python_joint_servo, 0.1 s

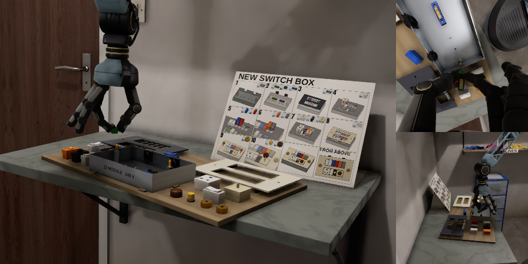R joints 53 44 47 111 -43 46 -123, 639 -182 128, -2 3 -100, -78 63 3, 10, tips 0 -19 175, 30 96 175, 0 15 177, -30 108 170. Torso joints 528. Camera -355 -970 374, 86 46 -20, 48 -88 4
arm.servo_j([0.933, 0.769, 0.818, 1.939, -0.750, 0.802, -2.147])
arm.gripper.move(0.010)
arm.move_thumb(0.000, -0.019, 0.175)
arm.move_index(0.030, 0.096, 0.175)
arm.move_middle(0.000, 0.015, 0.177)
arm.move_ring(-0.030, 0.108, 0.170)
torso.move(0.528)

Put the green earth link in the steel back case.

arm.servo_j([1.035, 0.817, 0.860, 1.926, -0.832, 0.830, -2.440])
arm.gripper.move(0.000)
arm.move_thumb(0.000, -0.010, 0.172)
arm.move_index(0.030, 0.095, 0.176)
arm.move_middle(0.000, 0.001, 0.172)
